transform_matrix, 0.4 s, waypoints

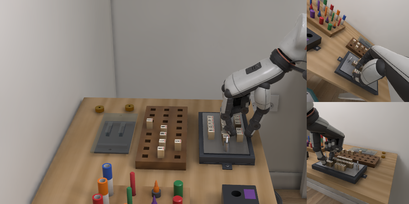R 291 -325 57, 3 -2 -100, 93 -37 4, 8, tips 21 47 177, 22 88 178, 9 64 89, -14 60 80, -31 60 72. Base. Camera 782 586 642, -25 -86 -44, -96 28 -2
matrix: 0.370 0.929 0.033 0.291 0.929 -0.369 -0.023 -0.325 -0.009 0.039 -0.999 0.057; gripper: 0.008; thumb: 0.021 0.047 0.177; index: 0.022 0.088 0.178; middle: 0.009 0.064 0.089; ring: -0.014 0.060 0.080; little: -0.031 0.060 0.072
base: 0.000 0.000 0.000

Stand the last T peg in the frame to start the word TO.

matrix: 0.370 0.928 0.032 0.311 0.929 -0.370 -0.024 -0.336 -0.010 0.038 -0.999 0.094; gripper: 0.009; index: 0.021 0.088 0.178; middle: 0.009 0.063 0.095; ring: -0.014 0.058 0.085; little: -0.031 0.058 0.076
